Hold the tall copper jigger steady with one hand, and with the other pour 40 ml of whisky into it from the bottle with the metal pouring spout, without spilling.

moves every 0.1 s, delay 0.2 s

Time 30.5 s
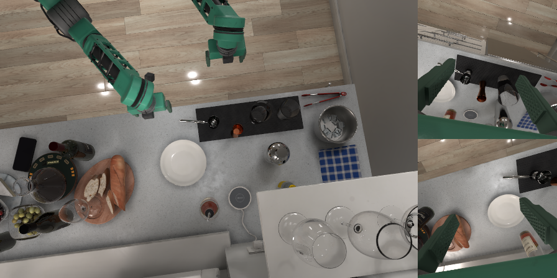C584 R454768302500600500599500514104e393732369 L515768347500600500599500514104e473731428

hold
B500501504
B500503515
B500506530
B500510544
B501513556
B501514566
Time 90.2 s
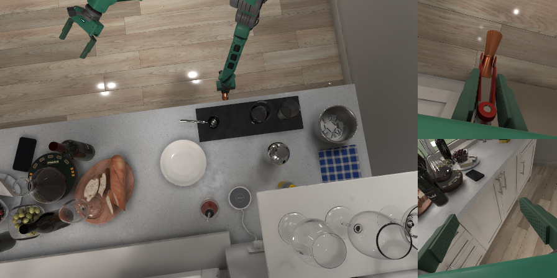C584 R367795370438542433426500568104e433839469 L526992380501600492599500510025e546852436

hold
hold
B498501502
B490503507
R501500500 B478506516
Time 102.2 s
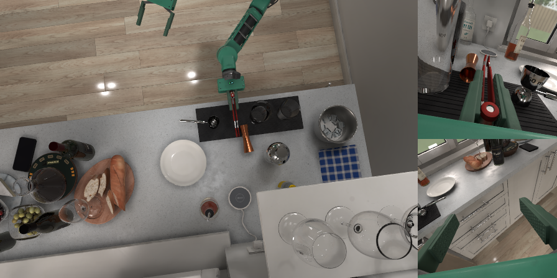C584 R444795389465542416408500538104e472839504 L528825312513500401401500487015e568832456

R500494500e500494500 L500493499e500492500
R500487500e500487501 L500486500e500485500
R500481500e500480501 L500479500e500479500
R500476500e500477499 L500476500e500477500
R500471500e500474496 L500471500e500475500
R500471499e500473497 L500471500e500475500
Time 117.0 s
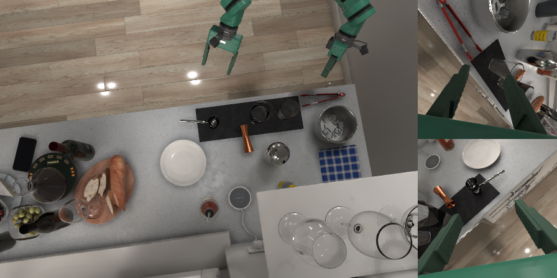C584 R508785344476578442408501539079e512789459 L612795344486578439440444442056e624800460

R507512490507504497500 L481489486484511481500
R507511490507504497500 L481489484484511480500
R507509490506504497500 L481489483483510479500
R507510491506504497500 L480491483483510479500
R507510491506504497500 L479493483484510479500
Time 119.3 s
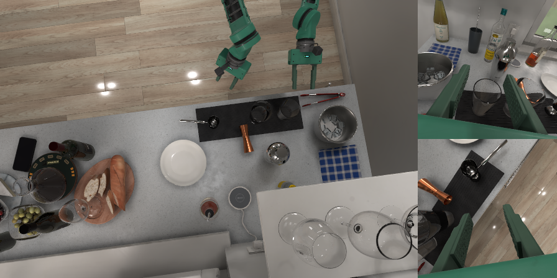C584 R516795334478591466416500553050e516777441 L588784325501528404400500499056e616810464

B501492507
B503483515
B505474524
B506466532
B508458540
B510451546
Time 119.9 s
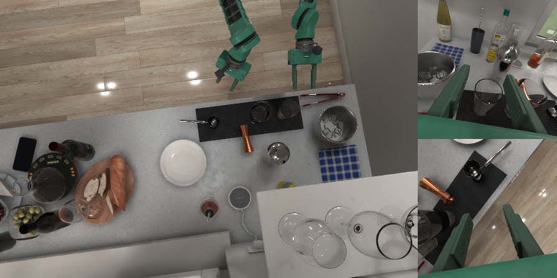C584 R516795331479591465414500550050e512777438 L589784325505528404400500495056e611810466

B512445552
B513439557
B514435562
B515432565
B516430567
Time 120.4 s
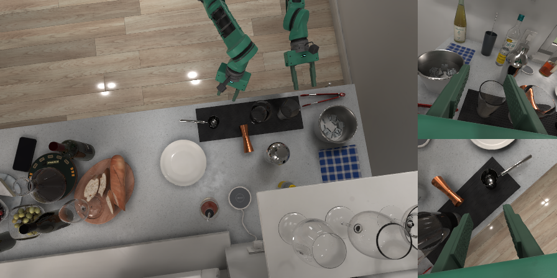C584 R518795320486591462406500535050e495777424 L591784326521528406402500478056e589810468

B516428568
B516428568
B515430567
B515433565
B514436561
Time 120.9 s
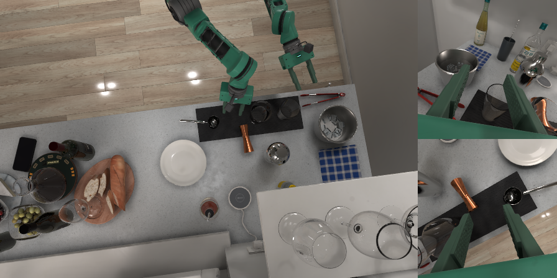C584 R524795304495591460401499511050e477777400 L593784328543528414411500455056e557810466

B513440557
B512445552
B510451546
B508459539
B506467532
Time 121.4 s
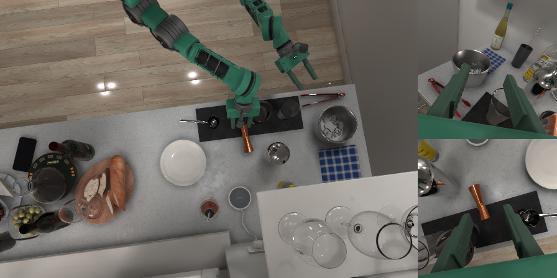C584 R532795292504591460401499489050e466777375 L595784330561528426423500437056e530810457

B505474525
B503483515
B501492507
hold
hold
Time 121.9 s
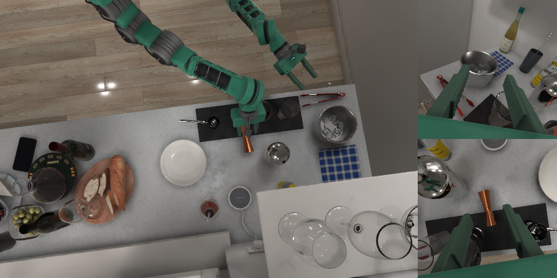C584 R538795286508591460402500478050e463777362 L596784331569528433430500429056e517810450

hold
hold
hold
hold
R500505500504500501500 Le499495503
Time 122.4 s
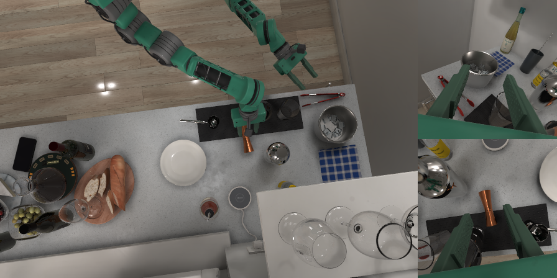C584 R538795287509591460402500478050e463777362 L596784331569528433430500429056e517810450

R500511499508500501500
R501517499512500502500
R501524500516500503500
R501523500518499503500
R501524499519499502500
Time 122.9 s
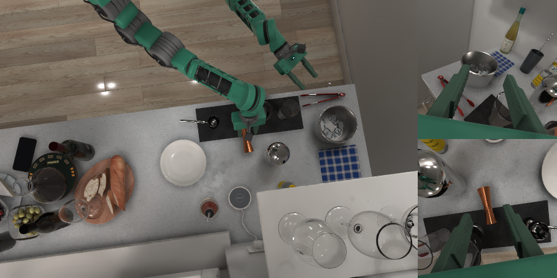C584 R538799286507595469402500478050e464774359 L596784331569528433430500428056e517809451

R501525500518500502500
R501528501518500503500
R503533504516500502500
R504539505513500501500
R504543506510500501500e508508489 Le500499500
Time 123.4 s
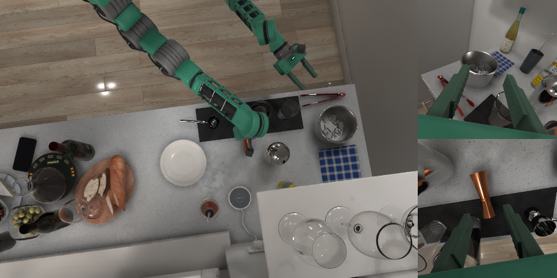C584 R539812286502600501402502478050e469766349 L596784331569528433430500428056e517809451

R504542505508500501500e508507490 Le500498500
R504534503505500501500e506506493 Le500498500
R503528502502500500500e503506497 Le500498500
R502522501
R501518501
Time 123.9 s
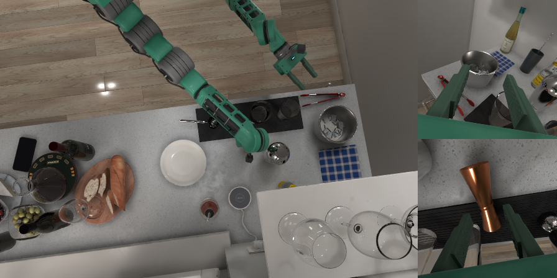C584 R540832289499598519402503479050e473767342 L596784331569528433430500428056e517809451

R501512500
R501509500
hold
hold
hold
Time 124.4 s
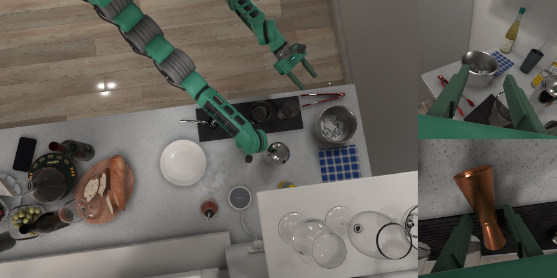C584 R541841289499598519402504478050e473769342 L596784331569528433430500428056e517808451

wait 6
R501501500500500500460
R501501500500500500460
R500500500500500500460
hold
R500500500500500500460
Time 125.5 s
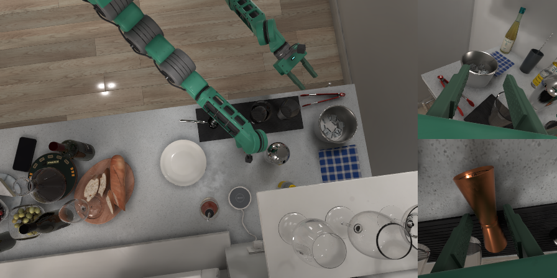C584 R541841289499598519402504478050e473769342 L596784331569528433430500428056e517808451

R500500500500500500460
hold
hold
hold
hold
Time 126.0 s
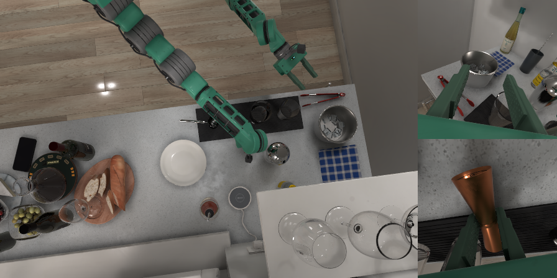C584 R541841289500598519402504478028e473769342 L596784331569528433430500428056e517808451

R500498500
R500494500
R498487500
R496479499499500500500
R491474498496500500500
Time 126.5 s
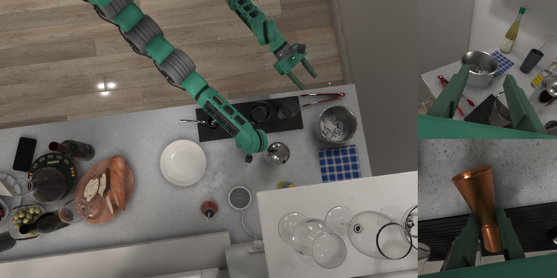C584 R541840289500598519402504478028e473769343 L596784331569528433430500428056e517808451

R484474497492500499500
R478477496488500498500
R477480496485501498500
R480481495483501498500
R486485495481501498500
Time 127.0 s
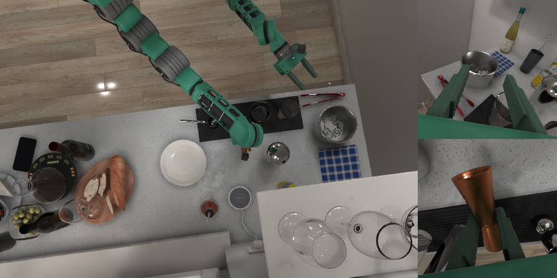C584 R535829288502600508402503478028e466775348 L596784331569528433430500429056e517808451

R490489495481501497500
R493492496481501497500
R494491496481501497500
R494491496481501497500
R495492496481502497500
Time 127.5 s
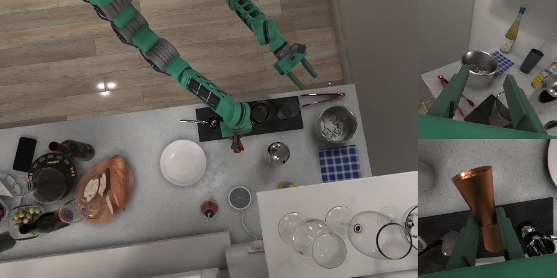C584 R528821286507597476402502479028e456788361 L596784331569528433430500429056e517808451

R497494498481502497500
R499496500481501497500
R500497502481501497500
R500497502481501497500
R500497502481501497500
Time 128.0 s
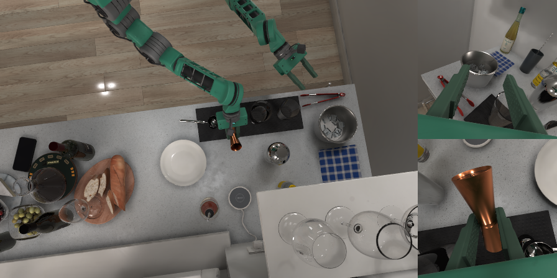C584 R526818284511583445402500481028e448798372 L596784331569528433430500429056e517808451

R500497503481501497500
R501497504481501497500
R501499504480501497500
R502501505480502497500
R503504507481502497500
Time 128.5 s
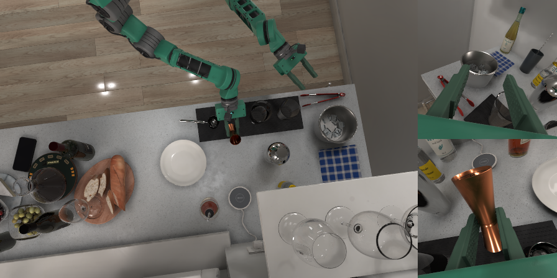C584 R526816286513557419401500483028e438808383 L596784331569528433430500429056e517808451

R504505508481501497500
R504505508481501497500
R503505507483501498500
R503505506486500498500
R503505504490500498500
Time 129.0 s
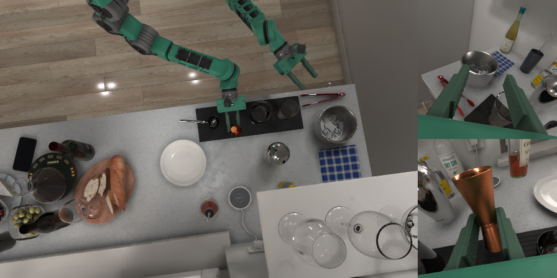C584 R527818289513529405401500486028e433812387 L596784331569528433430500428056e517808451

R503504503493500499500
R502501501496501499500
hold
hold
hold
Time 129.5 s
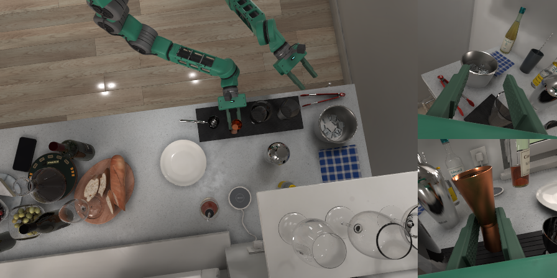C584 R529820291513512402401500486028e432814388 L596784331569528433430500428056e517808451

R500506500
R500512500
R500516500
R500514500
R500511500
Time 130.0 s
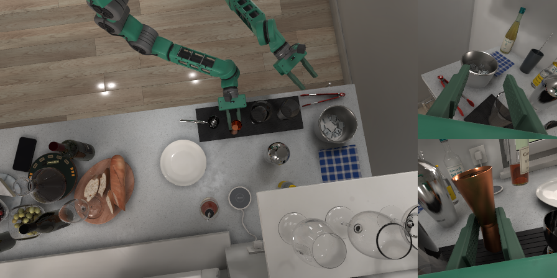C584 R529823291513512402401500487028e432815388 L596784331569528433430500428056e517808451

R500508500
R500505500
R500504500
hold
R500501500500500500526
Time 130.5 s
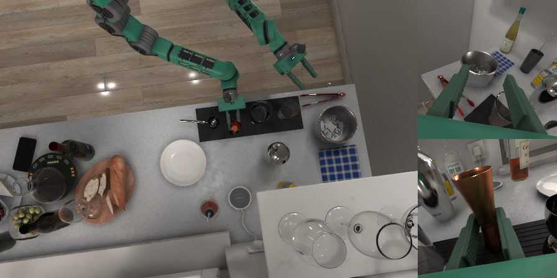C584 R529828291513512402401500487028e432815388 L596784331569528433430500428056e517808451

hold
hold
hold
hold
hold
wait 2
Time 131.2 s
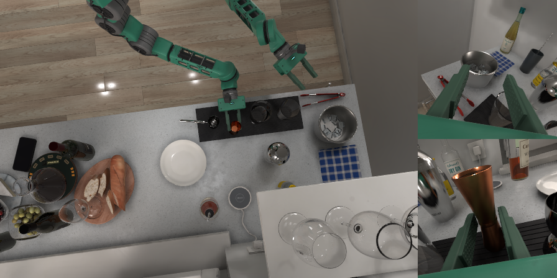C584 R529828291513512402401500487039e432815388 L596784331569528433430500428056e517808451

hold
R500500503
R499499508
R498498517
R497496524
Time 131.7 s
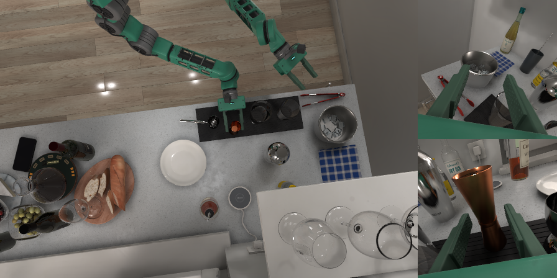C584 R529828292513512402401500487054e432815389 L596784331569528433430500428056e517808451

R495489529
R494480531
R494477526
R495480517
R497487508
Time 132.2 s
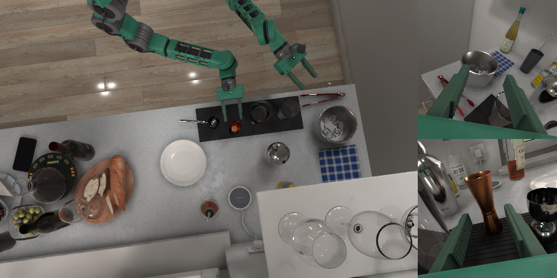C584 R526822305513512402401500487054e426815392 L596784331569528433430500429056e517808451

hold
hold
hold
R497490498501500500500
R493477496502501500500
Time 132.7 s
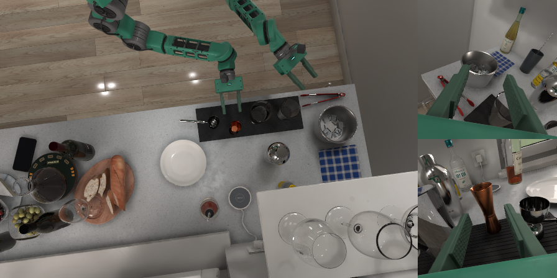C584 R525818309513512402401500487054e425815392 L596784331569528433430500428056e517808451

R488461494503503500500
R484455491504504500540 L498500499
R480458479505505500540 L489501497500503500500
R476470465506506500540 L476502494500506500500
R475483455507507500540 L460504490499509500500
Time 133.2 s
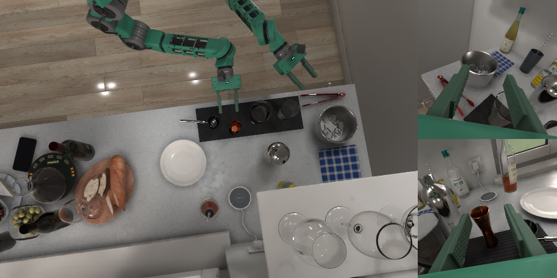C584 R520802306509517402400501490054e425813392 L595784331568528433430500429056e517808451

R476491450507507500540 L448503487499511499500
R476495447507507500540 L442505486499513499500
R477498447507507500540 L441505486499514499500
R484503447506505500500 L442506486499514500500
R491508446505504500500 L442507486499514500500
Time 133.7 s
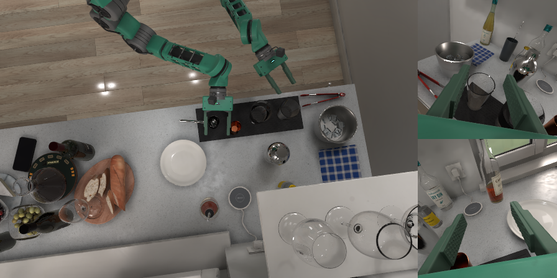C584 R508795281498529404400501503078e431810387 L572786326555526421418500443056e512810456

R496513444504504500500 L443511486499513500500
R499515444503503500500 L444516487499513500500
R501516444503503500500 L445518487499513499500
R501516446503503500500 L447520487499513499500
R501514452503502499500 L455528484500511500500
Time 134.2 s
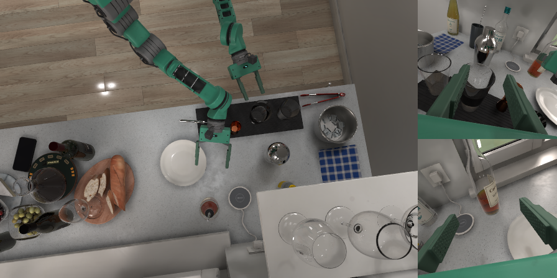C584 R504801250490537408401500511104e444805371 L540793318534525409406500465056e508813463

R501512460502502499500 L467535481500508500500
R501510471502501500500 L482537481
R502508479 L493535483
R502504489501500500500 L500527486
L501521490
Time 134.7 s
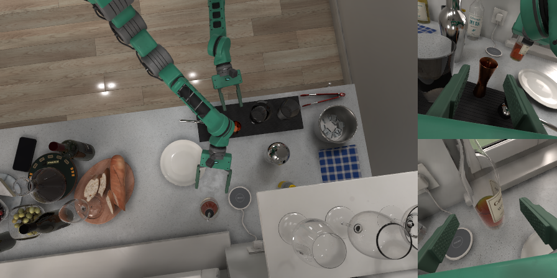C584 R504806232487540409401500514104e450799360 L526807310524524406403500476056e507814462

L501511495
hold
hold
hold
hold
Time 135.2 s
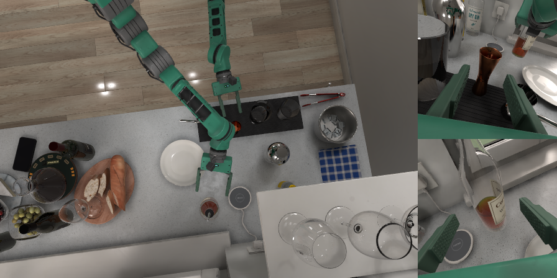C584 R504807231487541410401500514104e451798357 L526814307523524406403500476056e507815459

hold
R499504492 L502502491
R498508483 L504504481
R497513471 L506506471
R496515464 L507507468
R495517465 L506507473
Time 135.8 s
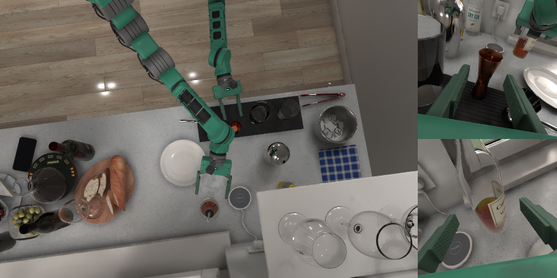C584 R504809226487541410401500514104e452797356 L527815302523524406403500476056e507814456

R496515470 L504505480
R497511478 L503504487
R498508484 L502504492
R498506489 L501501496
R498504492 L500501499
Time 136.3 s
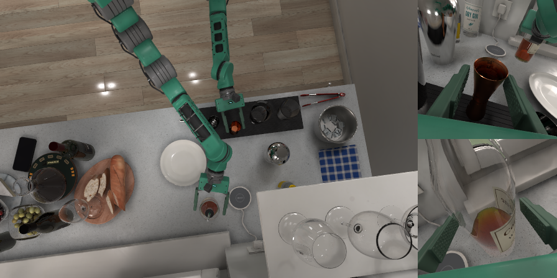C584 R502816211487541410401500514104e455791345 L529818290524524406403500476056e508812445

R499503496
hold
hold
R500501501500500500460 L500500500500500500460
R500500500500500500460 L500500500500500500460
R500500500500500500460 L500500500500500500460
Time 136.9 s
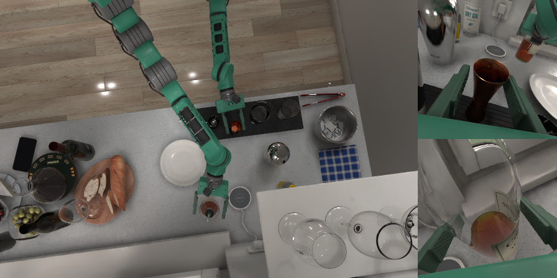C584 R502817208487541410401500514104e455789343 L530819290523524406403500476056e508811443

hold
L500500500500500500460
R500500500500500500460 L500500500500500500460
R500500500500500500460 L500500500500500500490
R500500500500500500460 L500500500500500500490
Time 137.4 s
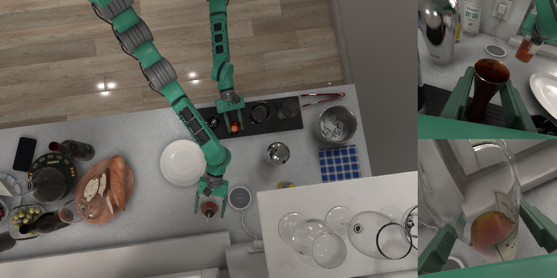C584 R501817208487541410401500514085e455789343 L530819290523524406403500476040e508811443

R501500500500500500490 L500500500500500500490
R501500500500500500490
R501500500500500500490
hold
hold
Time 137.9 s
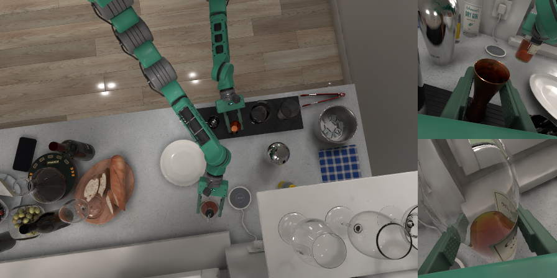C584 R501817208487541410401500514074e455789343 L530819290524524406403500476039e508811443

hold
hold
hold
hold
R500493500
R500484500
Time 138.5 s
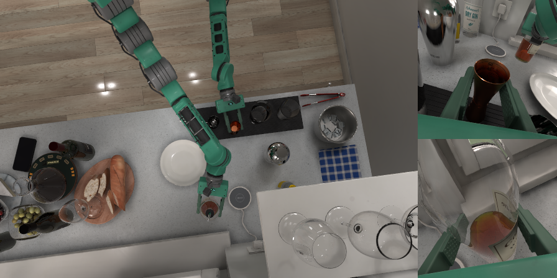C584 R501817208487541410401500514074e455789343 L530819290524524406403500476039e508811443

R501471500
R501459497
R501461498
R500473499
R500486500
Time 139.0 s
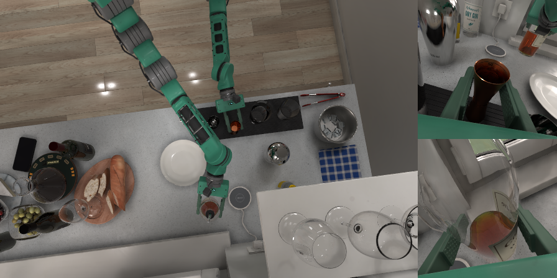C584 R502807208487541410401500514074e455787343 L530819290523524406403500476039e508811443

hold
hold
hold
hold
R501497499
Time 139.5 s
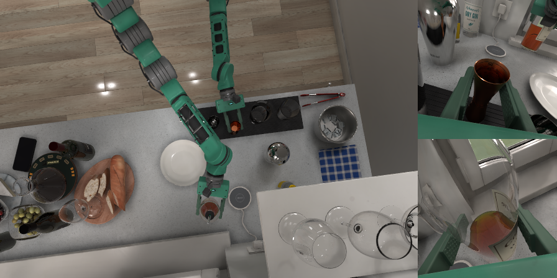C584 R501803208487541410401500514074e456786342 L530819290524524406403500476039e508811443

R501496499
hold
R500497499
hold
hold
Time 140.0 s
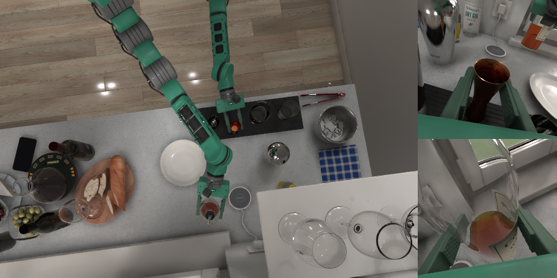C584 R502802208487541410401500514074e456786342 L530819290523524406403500476039e508811443

R498498505500497502500
R496498513502493505500
R493498522504489509500
R491497527504486511500
R490497529504485512500
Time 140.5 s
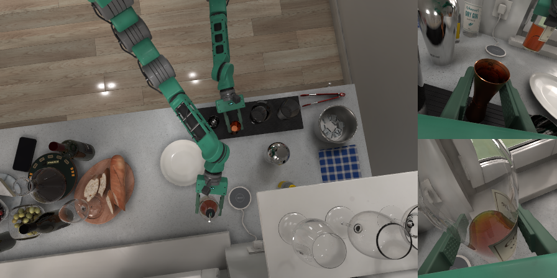C584 R500802212491543410400495508074e454788344 L530819290523524406403500476039e508811443

R489498530505485512500
R490498530505484512500
R490497530505484511500
R490498530505485512500e483504521 Le500501500
R489498531506485512500
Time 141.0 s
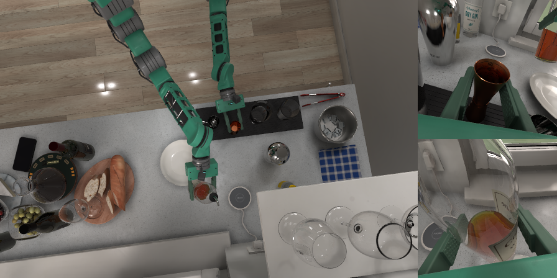C584 R496802227505550414405475480074e444797356 L530819290524524406403500476039e508811443

R489500530506484512500
R489501529506484512500
R492503526505484512500
R493504521505484512500
R493507519506484513500
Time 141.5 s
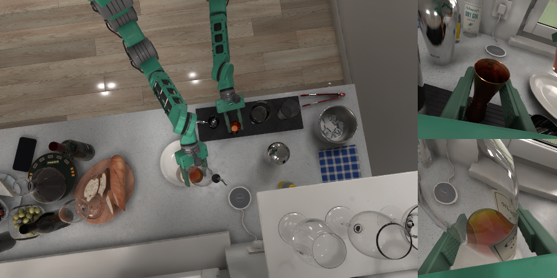C584 R490803244517562423424459450074e435799368 L530819290524524406403500476039e508811443

R493507518506484513500
R494507519506484512500
R494507518506485512500
R493508519506485512500
R493508519505484512500
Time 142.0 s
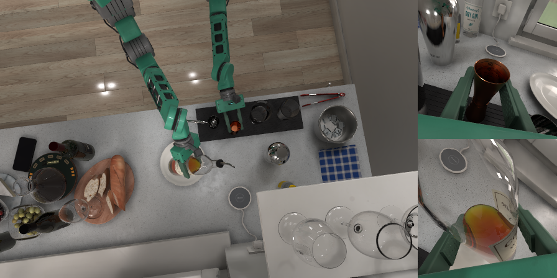C584 R487806253522572434448452430074e432798370 L530819290524524406403500476039e508811443

R493508519506484512500
R493507519506484513500
R492506518506485513500
R491507519506485512500
R491508519506484512500
